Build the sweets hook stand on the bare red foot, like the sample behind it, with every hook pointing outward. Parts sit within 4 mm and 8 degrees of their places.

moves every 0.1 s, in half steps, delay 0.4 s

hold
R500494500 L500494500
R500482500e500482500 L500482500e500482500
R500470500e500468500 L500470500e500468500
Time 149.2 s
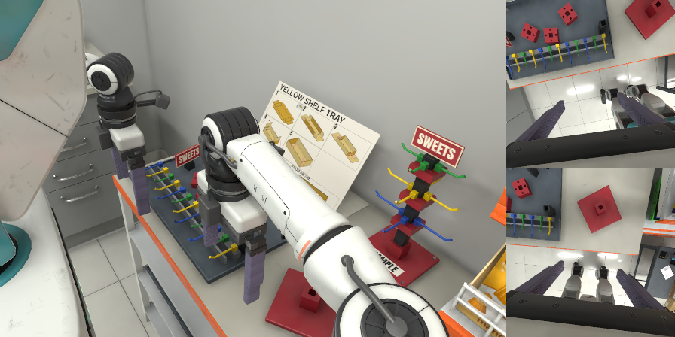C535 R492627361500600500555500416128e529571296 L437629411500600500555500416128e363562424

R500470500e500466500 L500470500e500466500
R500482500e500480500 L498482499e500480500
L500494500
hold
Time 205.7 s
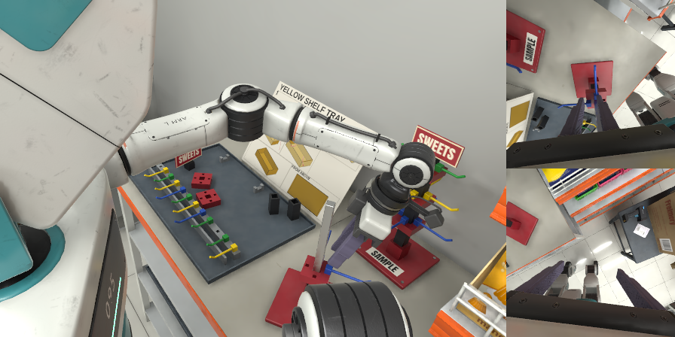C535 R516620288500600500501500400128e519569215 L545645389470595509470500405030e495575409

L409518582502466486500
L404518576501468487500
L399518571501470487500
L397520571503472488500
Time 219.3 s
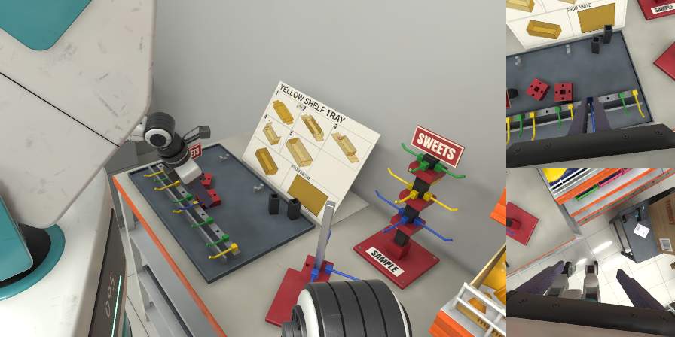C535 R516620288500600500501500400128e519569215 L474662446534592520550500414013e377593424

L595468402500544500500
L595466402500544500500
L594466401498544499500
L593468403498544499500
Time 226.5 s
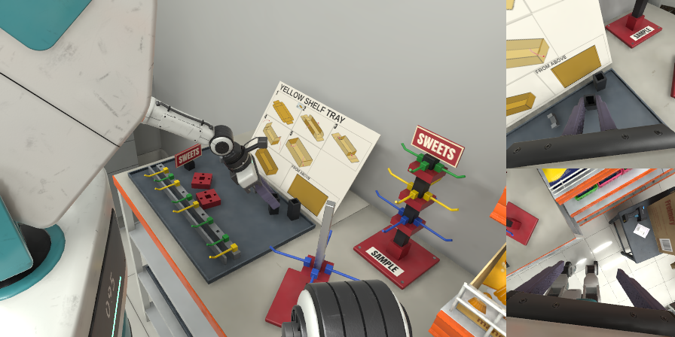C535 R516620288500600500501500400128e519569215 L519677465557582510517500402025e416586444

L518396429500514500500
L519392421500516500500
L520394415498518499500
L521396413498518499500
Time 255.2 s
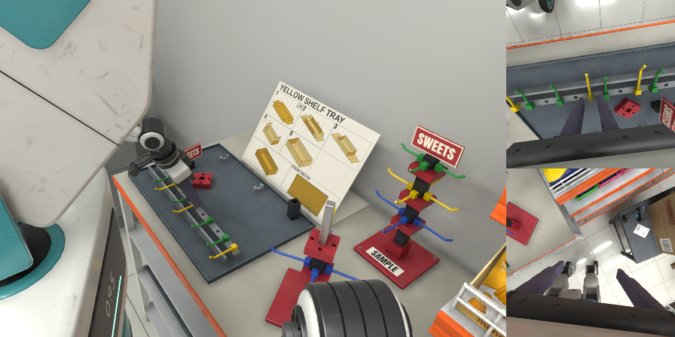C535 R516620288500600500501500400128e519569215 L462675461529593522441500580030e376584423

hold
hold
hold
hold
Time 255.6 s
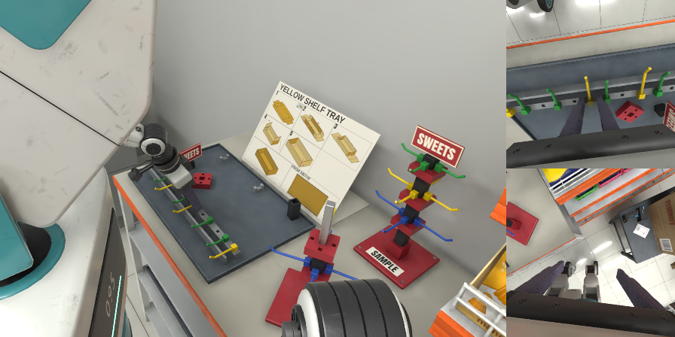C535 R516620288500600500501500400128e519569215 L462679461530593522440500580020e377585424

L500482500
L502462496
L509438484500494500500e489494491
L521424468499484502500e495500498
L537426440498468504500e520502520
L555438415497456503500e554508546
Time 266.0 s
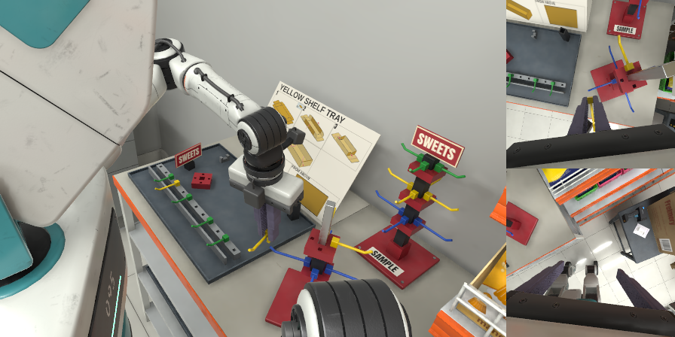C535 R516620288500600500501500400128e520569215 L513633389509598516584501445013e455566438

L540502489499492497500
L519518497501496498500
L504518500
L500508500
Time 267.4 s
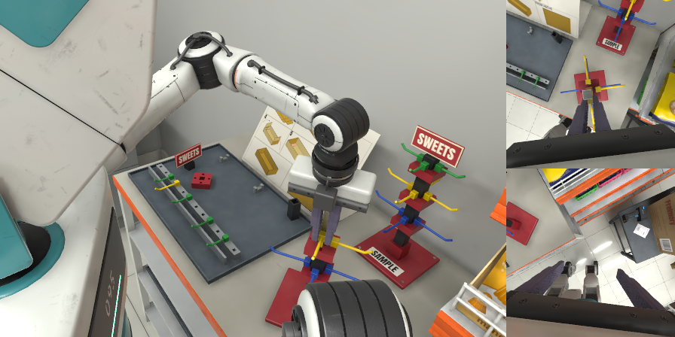C535 R516620288500600500501500400128e519569215 L535626380507598516592500462013e477558423

L500510500
L500510500
L500512500
L499512502
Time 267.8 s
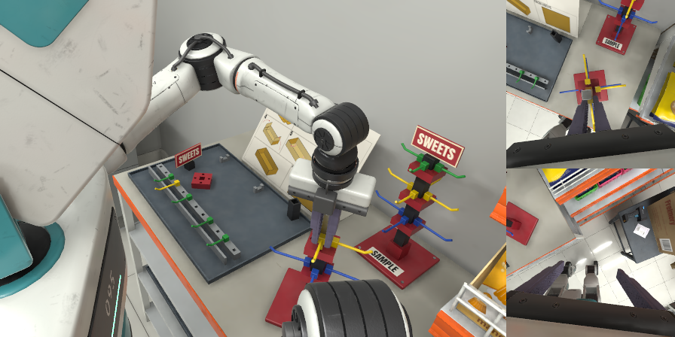C535 R516620288500600500501500400128e519569215 L535627380507598516592500462013e478558423

L499512502
L500512500500500500517
L500508500
hold
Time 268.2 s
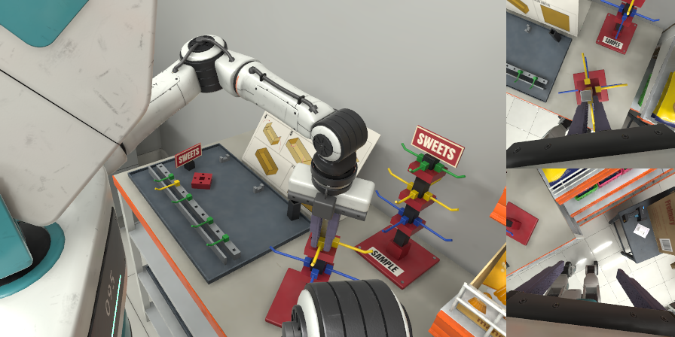C535 R516620288500600500501500400128e519569215 L535630380507598516592500462013e478559423

hold
L500500500
hold
hold
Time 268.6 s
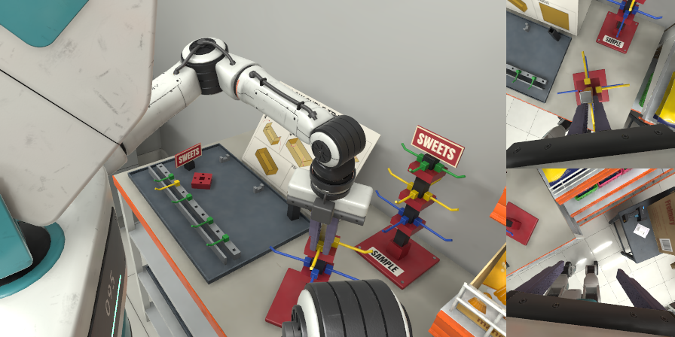C535 R516620288500600500501500400128e519569215 L535632380507598516592500462013e478560423

hold
L497482497
L492466499500502500500
L474468510503512497500
L449484526509524495500e454488530
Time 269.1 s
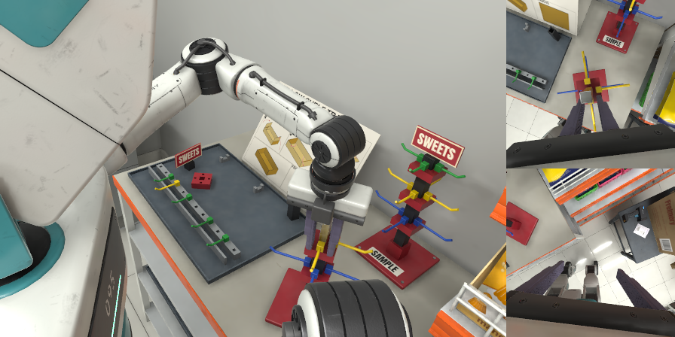C535 R516620288500600500501500400128e519569215 L535632380507598516592500462030e478560423

L427502547514534493500
L415518563514538493500
L415528580511530494500
L420534594506518496500
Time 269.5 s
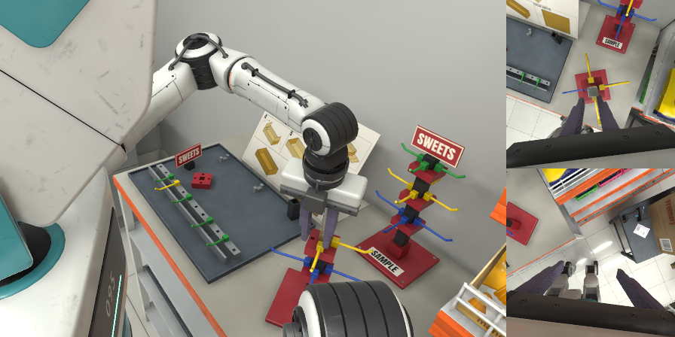C535 R516620288500600500501500400128e519569215 L530627381509598518590499456030e476559425

L429536602503508499500
L436536607
L436536607
L434538606
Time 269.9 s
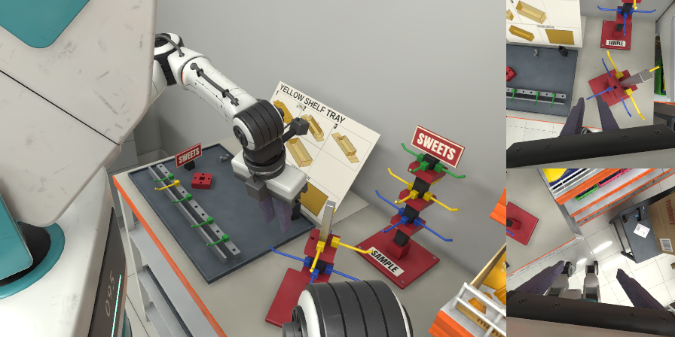C535 R516620288500600500501500400128e519569215 L513631396520595523576499436030e456563438

L432538606502500501500e368580477
L430538605503502499500e375578461
L427540601504504500500e383570449
L424540600504506500500e391556439
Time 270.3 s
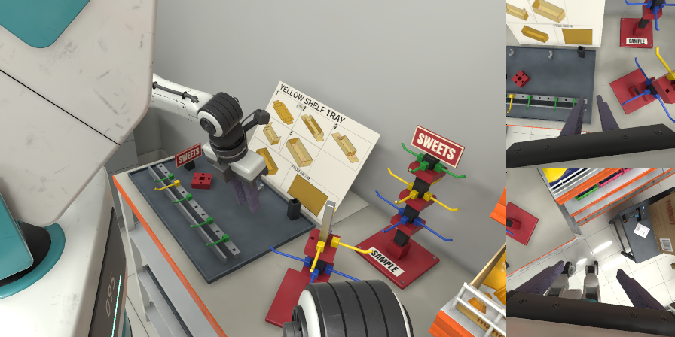C535 R516620288500600500501500400128e519569215 L498639419521595522575499434030e425580445

L423540597505508498500e405548432
L419540595505510498500e419538432
L420538592505510498500e431524437
L419538591505510498500e446518444
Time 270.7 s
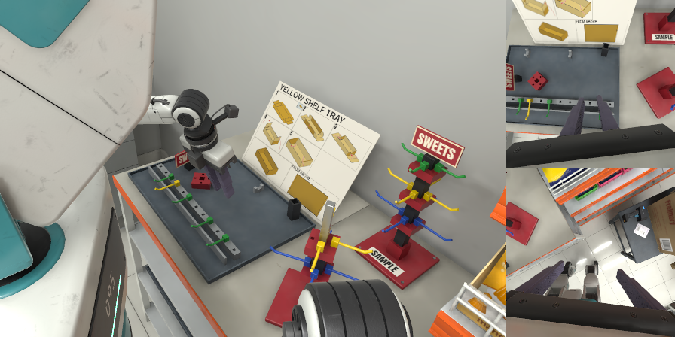C535 R516620288500600500501500400128e519569215 L482647441523595523573499432030e397597437

L419538591503512497500e458516451
L419540589503512497500e471514461
L425542585506510496500e482512472
L436542572505510498500e493510486
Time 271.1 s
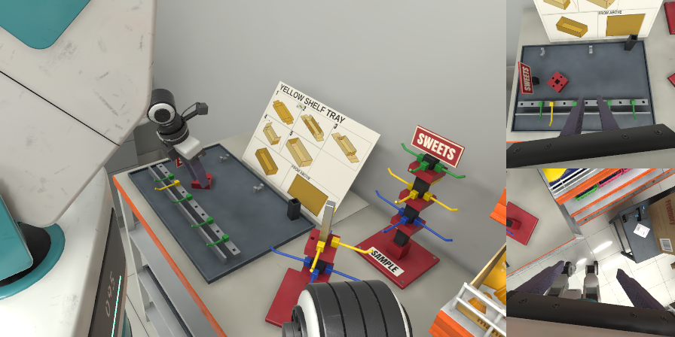C535 R516620288500600500501500400128e519569215 L465656461526594524568500426030e379606422

L458540547503506499500
L481534524503502499500
L494522508
L499508502
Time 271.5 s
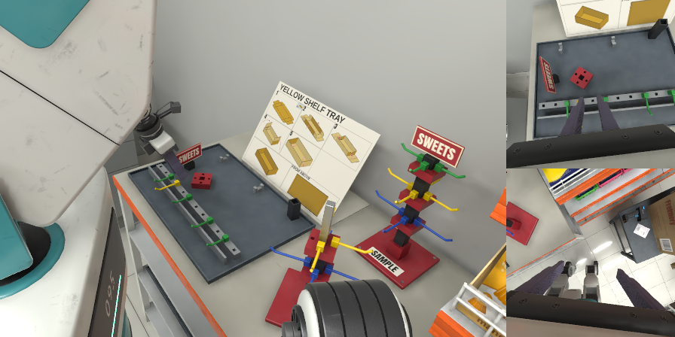C535 R516620288500600500501500400128e519569215 L448665480531592523561499421030e372609413

hold
L503500499
hold
hold
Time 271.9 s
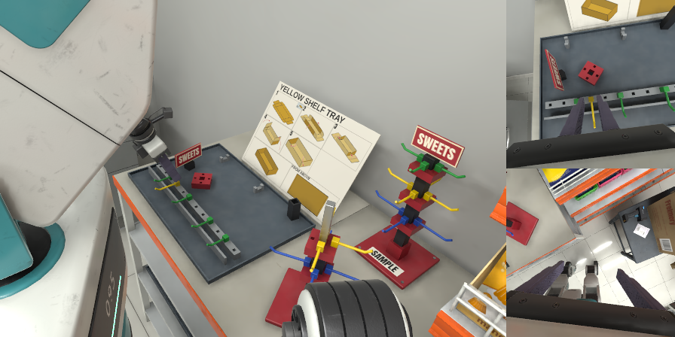C535 R516620288500600500501500400128e519569215 L443671485532592524560500420030e372610412

L500500500
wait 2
L502514501500502500500
L504528502
L503532503e501498503
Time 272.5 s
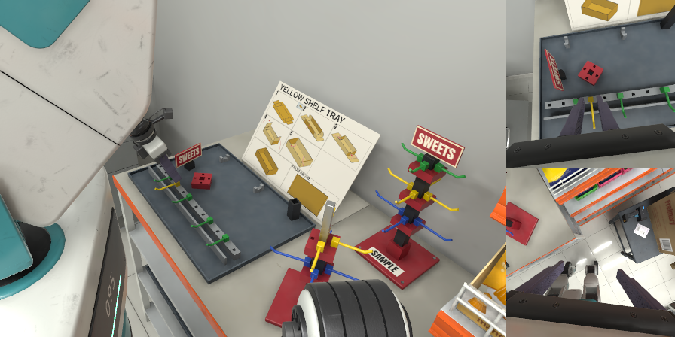C535 R516620288500600500501500400128e519569215 L443671485532592524560500420030e372610412

L500530500500500500470e499486506
L498520499e498486505
L500508500
L500504500
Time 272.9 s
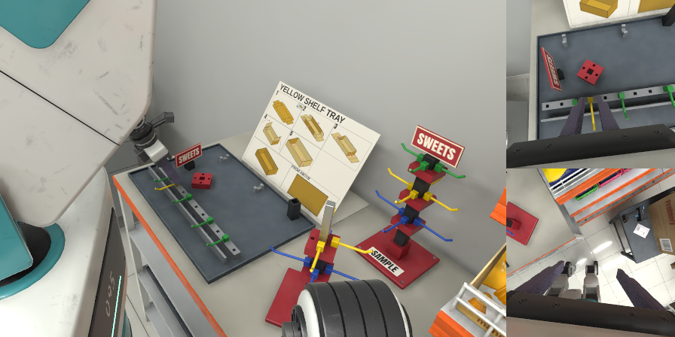C535 R516620288500600500501500400128e519569215 L444675485532592524559500419030e372611412

hold
hold
hold
hold
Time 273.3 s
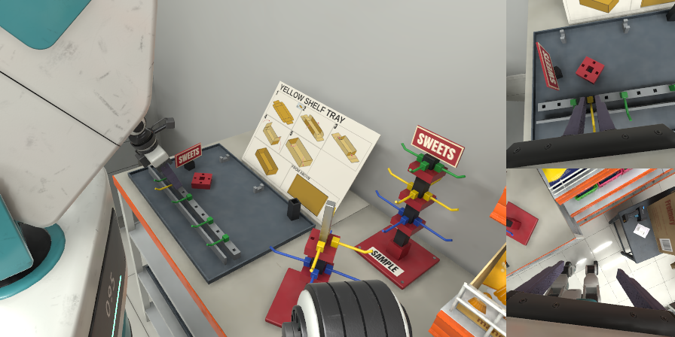C535 R516620288500600500501500400128e519569215 L444679485532592524559500419014e372609413

L500482500
L501460498
L513434486500504500500
L528418471500510500500e496478505
L551418444500518500500e501484507
L572430420497524501500e505486513
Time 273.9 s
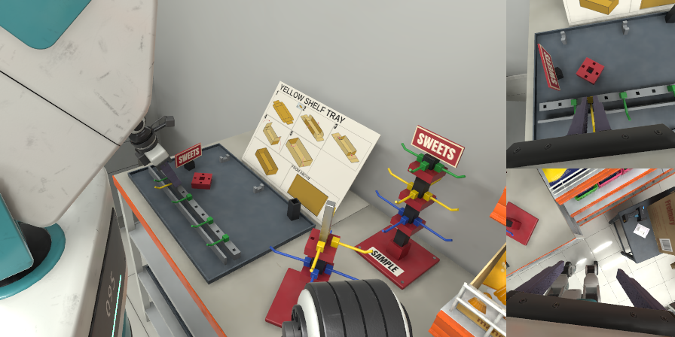C535 R516620288500600500501500400128e519569215 L444676485532592524559500419013e372608413

L584442408497528501500e514486523
L588452403500530500500e522486529
L589456401500530500500e530484537
L589456401498530499500e542486544
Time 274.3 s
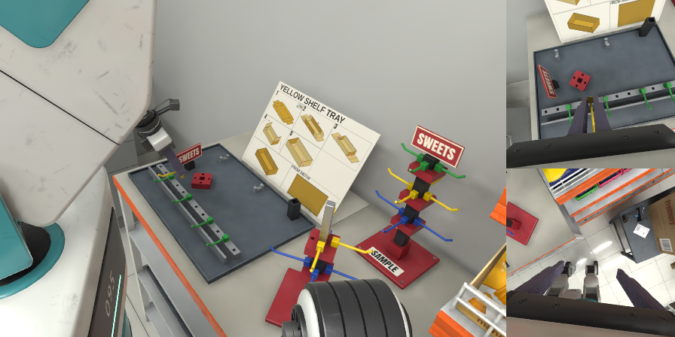C535 R516620288500600500501500400128e519569215 L452659476534592521551501414013e371604414

L589458401497530501500e555486553
L589458401498530499500e563476556
L590458400498532499500e573472558
L588456399498532499500e591470557
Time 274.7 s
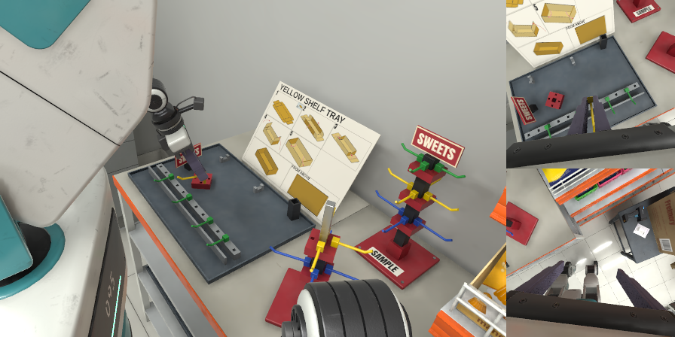C535 R516620288500600500501500400128e520569215 L471649455537592513531501405013e375601420

L587456401498530499500
L586458403500530500500
L587456401500530500500
L587456401498530499500
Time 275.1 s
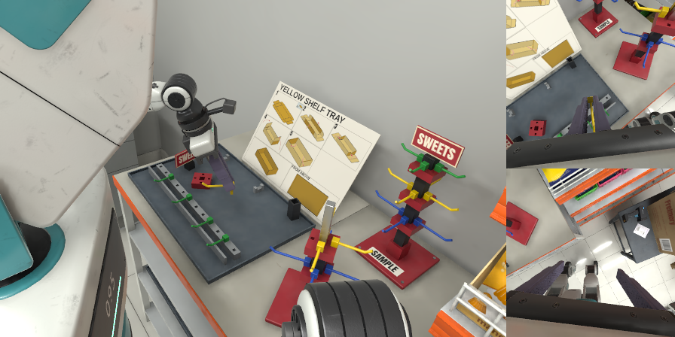C535 R516620288500600500501500400128e519569215 L491639433539592504508500400013e389596433

L587456401498530499500
L586458403498528499500
L577468414500526500500e610452487
L562484429500522500500e584458482
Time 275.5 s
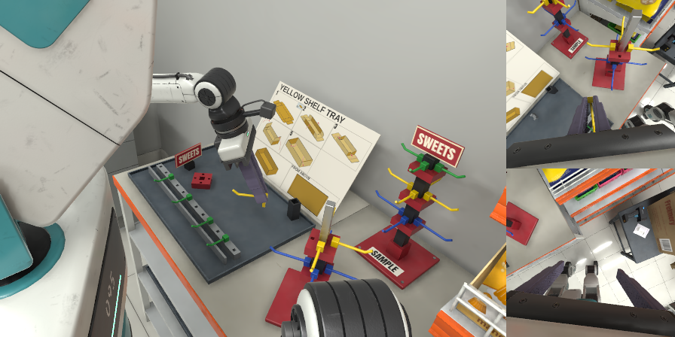C535 R516620288500600500501500400128e519569215 L510630412537593495486501401013e414585443

L539504456499514497500
L518520479499506497500
L504520495
hold
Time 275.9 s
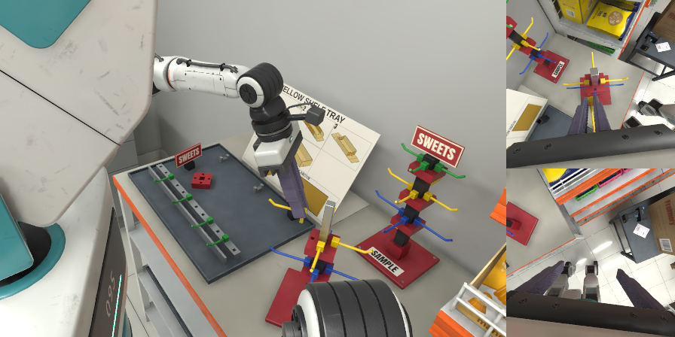C535 R516620288500600500501500400128e519569215 L527622392534593488466500406013e441574444

L499502502
hold
hold
hold
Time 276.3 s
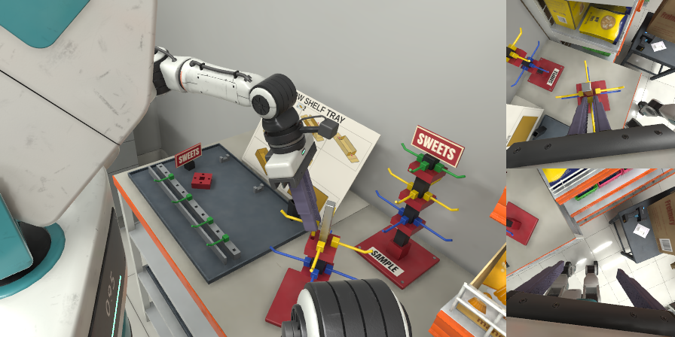C535 R516620288500600500501500400128e519569215 L531625388535593486462500408013e448571442

hold
L500502500
L500506500502502501500
L500510500
L500512500
L500512500
L500512500
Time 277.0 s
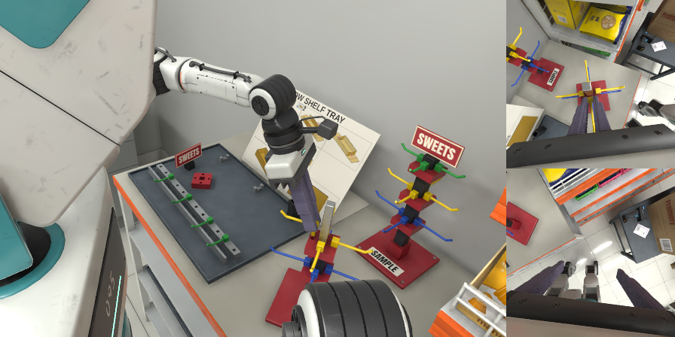C535 R516620288500600500501500400128e519569215 L531625388535593486462500408013e448572442

L500512500
L500510500
L500510500
L499512502
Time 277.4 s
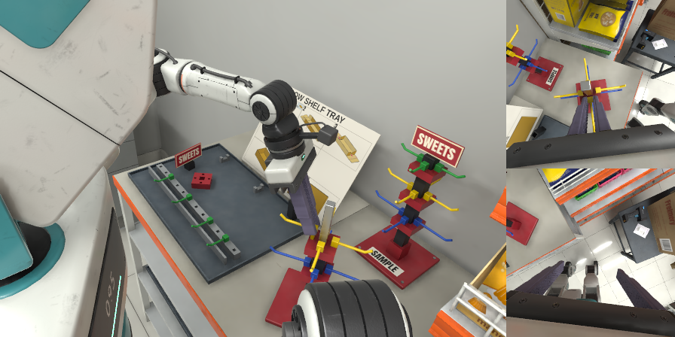C535 R516620288500600500501500400128e519569215 L531628388534593486461501408013e448572442

L499512502
L500510500500500500517
hold
hold
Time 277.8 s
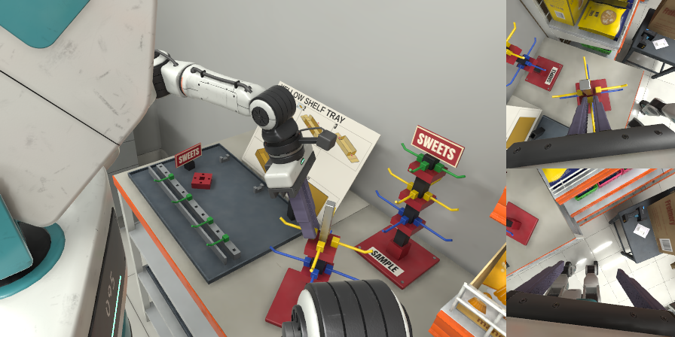C535 R516620288500600500501500400128e519569215 L531630388535593486461501408013e448573442

hold
hold
hold
hold
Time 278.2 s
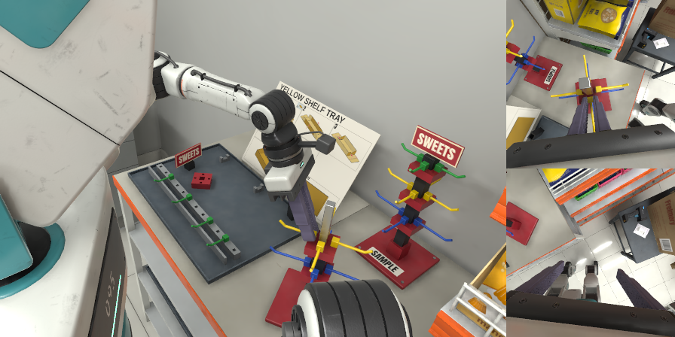C535 R516620288500600500501500400128e519569215 L531632388535593486461501408016e448574442

hold
L494484504
L488470512500496500500
L490474537499486497500
L495492566498476495516
L504514596497466492500
